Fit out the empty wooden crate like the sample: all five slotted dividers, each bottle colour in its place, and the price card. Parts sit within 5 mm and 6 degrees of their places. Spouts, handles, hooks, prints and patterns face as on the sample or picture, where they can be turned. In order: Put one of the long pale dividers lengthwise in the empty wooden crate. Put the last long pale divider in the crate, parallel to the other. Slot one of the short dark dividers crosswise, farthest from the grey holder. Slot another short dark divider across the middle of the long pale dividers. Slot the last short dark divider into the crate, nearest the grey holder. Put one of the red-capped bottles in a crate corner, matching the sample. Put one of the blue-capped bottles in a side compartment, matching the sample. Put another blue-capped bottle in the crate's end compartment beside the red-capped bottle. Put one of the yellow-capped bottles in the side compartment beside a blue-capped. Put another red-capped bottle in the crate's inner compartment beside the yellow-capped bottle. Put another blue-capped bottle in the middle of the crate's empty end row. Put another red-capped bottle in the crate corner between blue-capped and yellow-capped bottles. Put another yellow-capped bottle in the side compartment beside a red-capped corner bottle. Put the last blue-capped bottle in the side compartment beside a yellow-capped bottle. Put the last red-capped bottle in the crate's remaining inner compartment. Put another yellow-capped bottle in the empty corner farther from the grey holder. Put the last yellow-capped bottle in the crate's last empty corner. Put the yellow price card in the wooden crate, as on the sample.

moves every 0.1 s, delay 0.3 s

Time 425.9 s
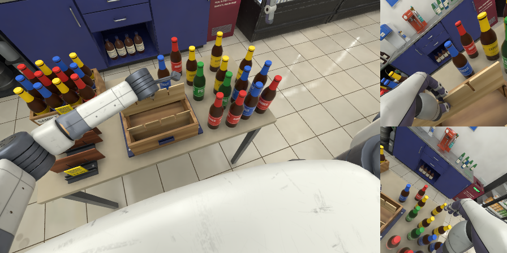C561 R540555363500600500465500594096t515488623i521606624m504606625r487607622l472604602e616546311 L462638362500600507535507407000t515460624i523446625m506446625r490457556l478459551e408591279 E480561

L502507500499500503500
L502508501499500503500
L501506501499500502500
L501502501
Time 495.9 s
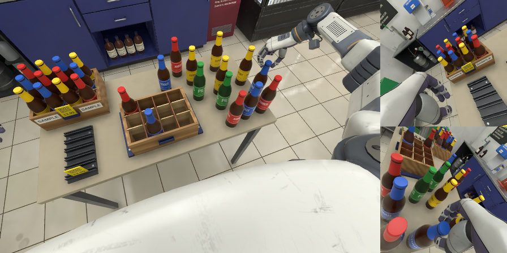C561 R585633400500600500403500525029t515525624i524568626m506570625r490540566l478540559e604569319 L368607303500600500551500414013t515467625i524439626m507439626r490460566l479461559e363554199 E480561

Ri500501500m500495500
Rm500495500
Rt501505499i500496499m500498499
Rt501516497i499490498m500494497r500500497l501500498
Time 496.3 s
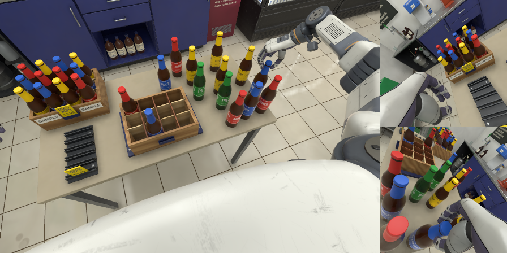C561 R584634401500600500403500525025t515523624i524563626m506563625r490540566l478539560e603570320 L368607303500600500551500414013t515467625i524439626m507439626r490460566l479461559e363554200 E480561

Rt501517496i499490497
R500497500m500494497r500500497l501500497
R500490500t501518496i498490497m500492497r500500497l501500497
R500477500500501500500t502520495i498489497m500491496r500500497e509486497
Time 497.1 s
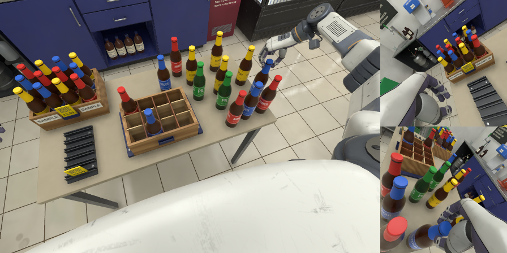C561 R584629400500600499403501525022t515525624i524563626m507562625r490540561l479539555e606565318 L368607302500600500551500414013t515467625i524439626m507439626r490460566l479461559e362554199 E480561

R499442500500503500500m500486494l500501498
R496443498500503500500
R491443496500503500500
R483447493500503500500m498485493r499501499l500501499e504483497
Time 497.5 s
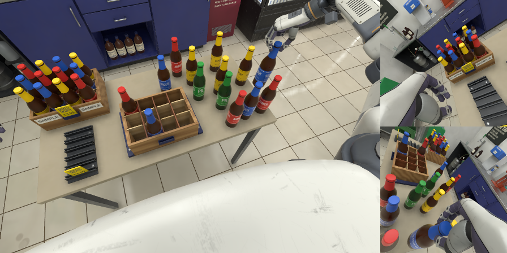C561 R584608401500600500404501528021t515526624i524562626m506561625r490540559l479540553e609560317 L368607303500600500551500414013t515467625i524439626m507439626r490460566l479461559e363554199 E480561

R474452490500503500500
R465460486500503500500
R457469483500503500500r500502499
R452479481500503501500
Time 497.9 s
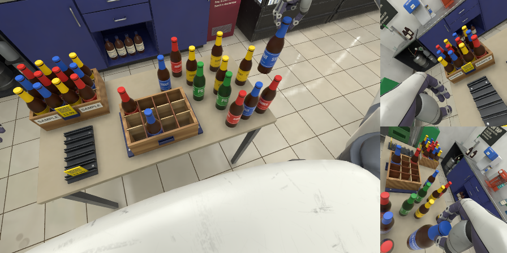C561 R580583399501600500406501533020t515526624i525562626m506561625r490541557l478541552e612551315 L368607303500600500551500414013t515467625i524439626m507439626r490460566l479461559e363554199 E480561

R449488480500503501500
R448495479500503501500
R448499479500503500500e498499502
R448500479e494498506
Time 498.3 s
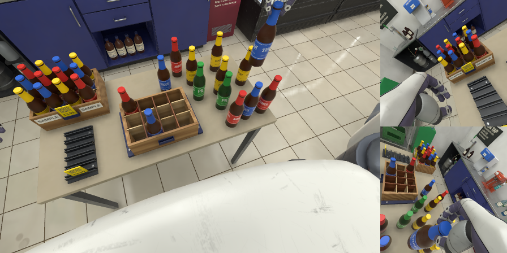C561 R561572392500600500407500537020t515526624i525561626m505561625r490543556l478542551e613550314 L368607303500600500551500414013t515467625i524439626m507439626r490460566l479461559e363554199 E480561

R448500479500502500500e491499509
R448501480500503501500
R448501480
R448500479499502500500
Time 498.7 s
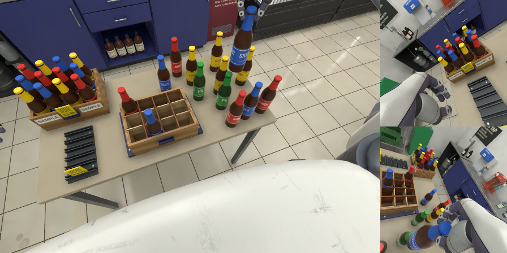C561 R542573384501600500409501540020t515526624i525561626m505561625r490543556l478542551e611550316 L368607303500600500551500414013t515467625i524439626m507439626r490460566l479461559e363554199 E480561

R448500479499503500500
R448500479500503500500
R449500479501502501500e473498518
R448500479500502501500e469496519
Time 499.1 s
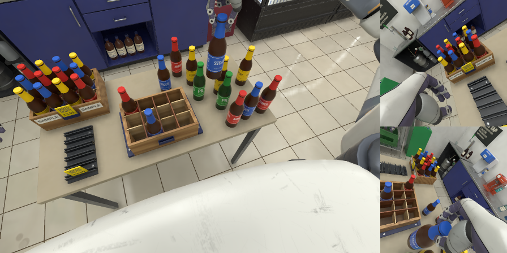C561 R517573375501600499410501544020t516526624i525561626m505561625r490543556l478542551e602551324 L368607303500600500551500414013t515467625i524439626m507439626r490460566l479461559e363554199 E480561

R448500479500503500500e466496519
R448501479e461497519
R449500479500502500500e460496517
R449500479500503501500e458497515
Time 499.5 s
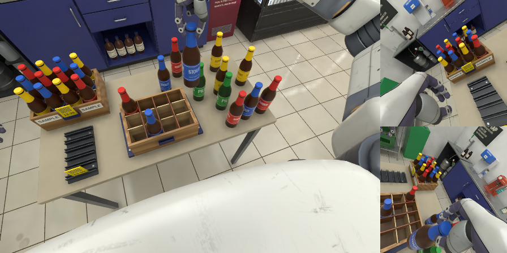C561 R498575367500600499412500547020t516526624i525561626m505561625r490543556l478542551e594551329 L368607303500600500551500414013t515467625i524439626m507439626r490460566l479461559e363554199 E480561

R448500479t501528490m501486494e455495514
R449502480501502500500 Le500499500
R450506480500503500500
R453513481500503500500
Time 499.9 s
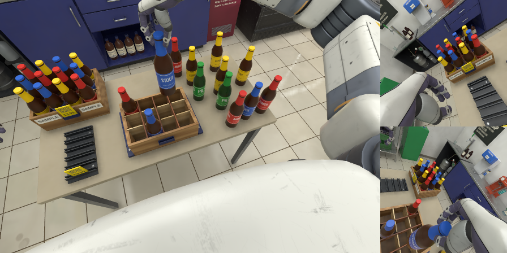C561 R473575357500600499414500551020t516526624i525561626m505561625r490543556l478542551e572549338 L368607303500600500551500414013t515467625i524439626m507439626r490460566l479461559e363554199 E480561

R456523482500503500500
R464532485500503500500
R474539489500503501500
R484539493501503501500
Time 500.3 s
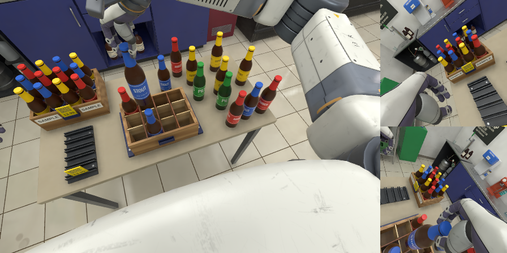C561 R455579350500600499415501553020t515526624i525561626m507562626r490543556l478542551e557549341 L368607303500600500551500414013t515467625i524439626m507439626r490460566l479461559e363554199 E480561

R492533496
R497524497500501500500
R500516499500501500500t503528491i496483494
R500508499
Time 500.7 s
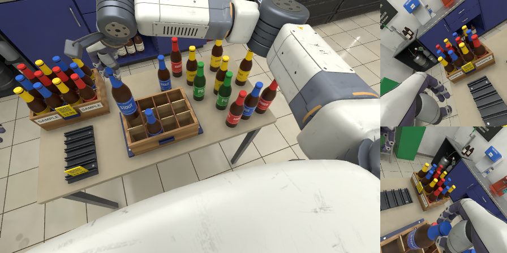C561 R443595345500600500418500557020t515526624i525561626m507562626r490543556l478542551e546557340 L368607303500600500551500414013t515467625i524439626m507439626r490460566l479461559e363554199 E480561

hold
hold
Rt504529490
hold
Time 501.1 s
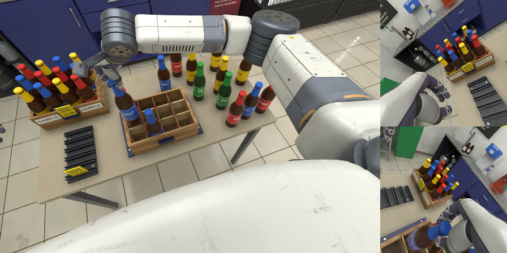C561 R442604345500600500419500558020t515526624i525561626m507561626r490543556l478542551e544561339 L368607303500600500551500414013t515467625i524439626m507439626r490460566l479461559e363554199 E480561

hold
hold
R501497500
hold
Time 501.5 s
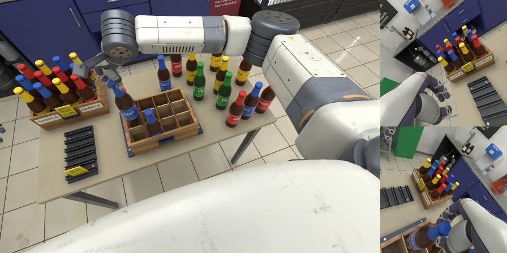C561 R441604345500600500419500558020t515525625i525561626m507561626r490543556l478542551e544561339 L368607303500600500551500414013t515467625i524439626m507439626r490460566l479461559e363554199 E480561

hold
R500498499
hold
R500499499
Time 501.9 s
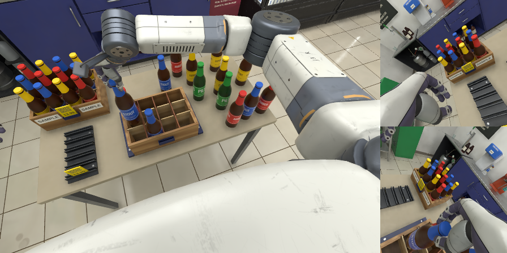C561 R442603345500600500419500558020t516525625i525561626m507561626r490543556l478542551e545561339 L368607303500600500551500414013t515467625i524439626m507439626r490460566l479461559e363554199 E480561

R499503501
R498509502
R499515502e499505499
R500520501500499500500e501507499
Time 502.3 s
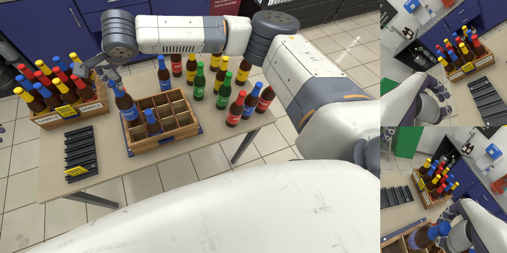C561 R442604345500600500419500558020t516525625i525561626m507561626r490543556l478542551e545561339 L368607303500600500551500414013t515467625i524439626m507439626r490460566l479461559e363554199 E480561

R500528500e500514497
R500535499500498500500e501518496
R500538499e501519495
R501535500e500518495
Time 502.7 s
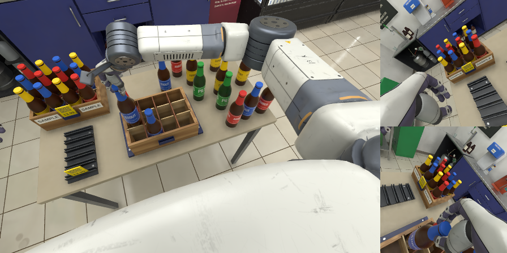C561 R441613346500600500418500558020t516525625i525561626m507561626r490543556l478542551e544566338 L368607303500600500551500414013t515467625i524439626m507439626r490460566l479461559e363554199 E480561

R500526499e500514496
R500519499t503523493i497488495m499490495e499510497
R501511498t501508499i499496499m500496499
R502504497t500499500i500501500m500501500
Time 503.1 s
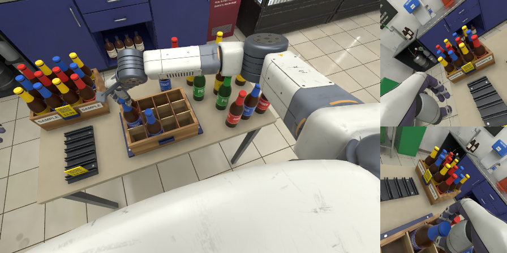C561 R441628346500600500417501556020t516525625i525561626m507561626r490543556l478542551e545572337 L368607303500600500551500414013t515467625i524439626m507439626r490460566l479461559e363554199 E480561

R502500498t499497500i500503500m500503500
Rt500496500i500505500m500505500
Rt499493499i500512499m500512499r500498504l500499501
Rt499497500i499511499m500512499r500499504l501498505
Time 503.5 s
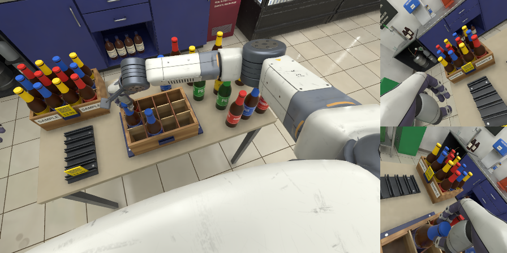C561 R441632345500600500417500556025t516523625i526563626m507563626r490543556l478542551e545575336 L368607303500600500551500414013t515467625i524439626m507439626r490460566l479461559e363554200 E480561

Rt499501500i498508499r500498507l500499504
Ri498501500m499501500r500500504l500499503
R500496500t500502500i499498500r500500503l500500502
R500488500m500497500r500500502
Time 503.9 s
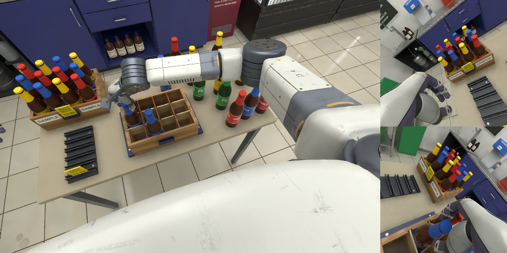C561 R441632345500600500417500556041t515518624i525574625m507574625r490542559l478540554e545575336 L368607303500600500551500414013t515467625i524439626m507439626r490460566l479461559e363554199 E480561

R502476501t500498500i500501500m500501500r500500502l501500502
R505462503r500500502
R516462511r500500502l500500502
R531477520r500499501l500500502e531483505
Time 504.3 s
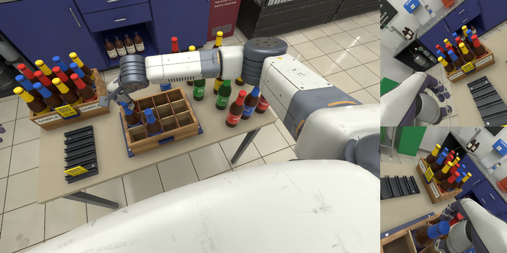C561 R442628345500600500417500556037t515521625i523573625m506573625r490541564l478540557e545574336 L368607303500600500551500414013t515467625i524439626m507439626r490460566l479461559e363554200 E480561

R543491527r500499501e541488502
R547498530e544494498
R547501530e544496495
R545502529e539494494
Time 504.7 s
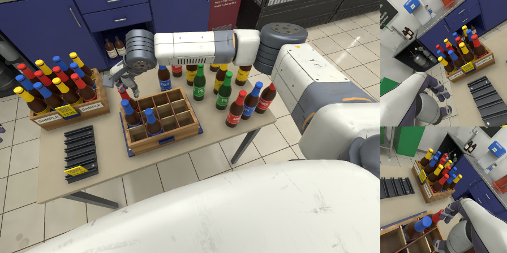C561 R451616351500600500417500556041t515519625i524575625m506575625r490541566l478539559e552567339 L368607303500600500551500414013t515467625i524439626m507439626r490460566l479461559e363554200 E480561

R546502529
R546501529
R546501530
R547501530
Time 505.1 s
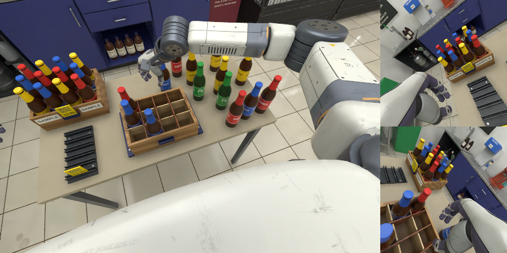C561 R470616364500600500417500556041t515519625i524575625m506575625r490540566l478539559e570565337 L368607303500600500551500414013t515467625i524439626m507439626r490460566l479461559e363554199 E480561

R546502529
R546502529
R545501530e521494490
R546501530e518495491
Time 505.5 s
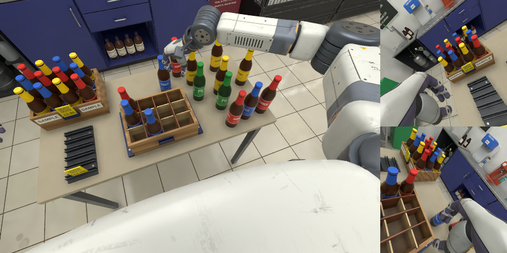C561 R493617378500600500417500556041t515519625i524575625m506575625r490540566l478539559e588563331 L368607303500600500551500414013t515467625i524439626m507439626r490460566l479461559e363554199 E480561

R547501530e516497491
R547502530e513499492
R546503529e510501493
R545505528e506502496
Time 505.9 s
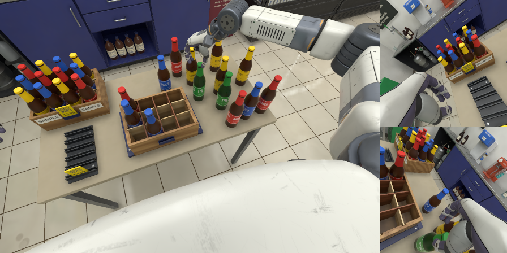C561 R510617389500600500417500556041t515519625i524575625m506575625r490540566l478539559e595561328 L368607303500600500551500414013t515467625i524439626m507439626r490460566l479461559e363554200 E480561

R542507527e502503499
R535509523e500504499
R526509516
R517507511
